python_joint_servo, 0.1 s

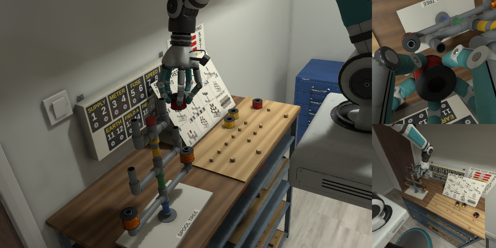R joints 3 16 110 21 58 -36, 540 54 348, -2 31 -95, 93 34 9, 43, tips 0 -28 147, 28 -10 146, 18 24 147, -17 25 146, -28 -9 146. Torso joints 861. Base. Camera 12 757 767, 51 -70 -50, -84 -54 -10
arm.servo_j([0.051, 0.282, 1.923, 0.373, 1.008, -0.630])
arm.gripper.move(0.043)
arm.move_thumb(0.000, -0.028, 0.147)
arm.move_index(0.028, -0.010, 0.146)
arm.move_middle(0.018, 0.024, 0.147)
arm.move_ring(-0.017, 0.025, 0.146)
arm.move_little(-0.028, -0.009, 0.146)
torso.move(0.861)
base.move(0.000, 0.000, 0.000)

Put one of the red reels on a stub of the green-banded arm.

arm.servo_j([0.013, 0.288, 1.938, 0.360, 0.973, -0.594])
arm.gripper.move(0.028)
arm.move_thumb(0.000, -0.015, 0.142)
arm.move_index(0.014, -0.007, 0.141)
arm.move_middle(0.008, 0.011, 0.140)
arm.move_ring(-0.008, 0.011, 0.140)
arm.move_little(-0.015, -0.003, 0.140)
